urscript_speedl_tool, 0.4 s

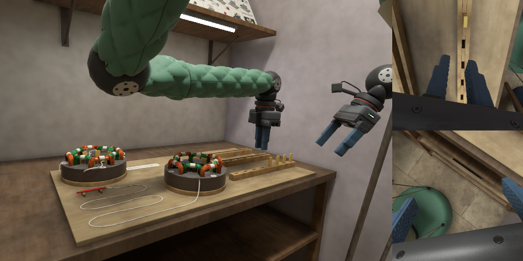R 368 121 637, -54 84 5, 10 1 99, 110. L 233 166 811, 0 100 -1, 39 0 -92, 22. Base. Camera 1115, 1 15 99, 100 -6 0

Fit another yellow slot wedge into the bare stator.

speedl(in_tool([0.000, 0.000, 0.000, 0.00, 0.00, 0.00]), a=5) # right
rq_move(0) # right
speedl(in_tool([0.107, 0.000, 0.033, 0.01, 0.00, -0.51]), a=5) # left
rq_move(205) # left
set_base([0.000, 0.000, 0.000])
